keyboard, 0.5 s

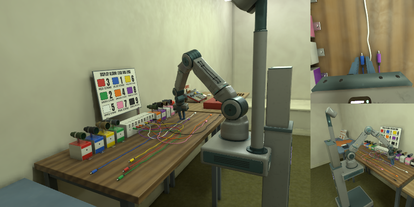R 188 425 1644, 13 97 22, 86 0 -51, 20. Base. Camera 440, -1 18 98, 100 5 0

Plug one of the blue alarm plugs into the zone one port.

> f1 x19
